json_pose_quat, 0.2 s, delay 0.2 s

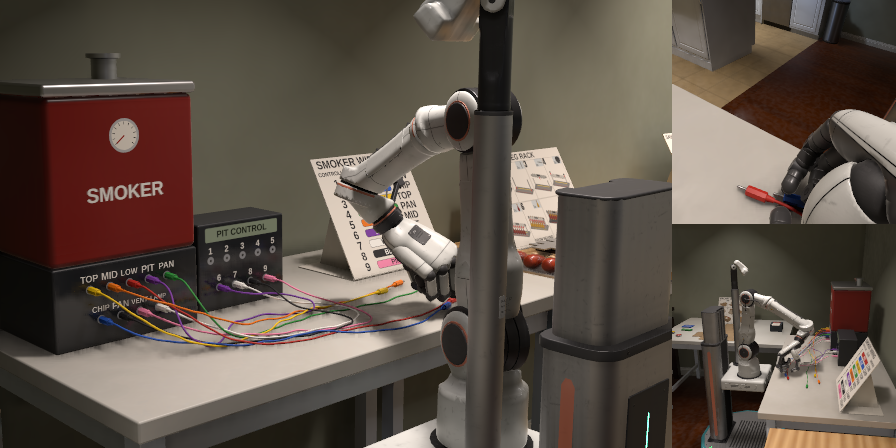R 365 -252 22, 15 -41 -90, -97 -22 -7, 6, tips 25 47 155, 25 87 157, 9 61 105, -14 57 93, -30 56 85. Base. Camera -844 1197 522, 71 -68 -18, -69 -72 0
{"arm": {"position": [0.365, -0.252, 0.022], "rotation": [0.112, 0.755, -0.616, 0.193], "gripper": 0.006, "thumb": [0.025, 0.047, 0.155], "index": [0.025, 0.087, 0.157], "middle": [0.009, 0.061, 0.105], "ring": [-0.014, 0.057, 0.093], "little": [-0.030, 0.056, 0.085]}, "base": [0.000, 0.000, 0.000]}

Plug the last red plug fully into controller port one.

{"arm": {"position": [0.369, -0.265, 0.022], "rotation": [0.147, 0.756, -0.604, 0.207], "index": [0.025, 0.086, 0.156], "middle": [0.009, 0.062, 0.104], "little": [-0.030, 0.056, 0.084]}}
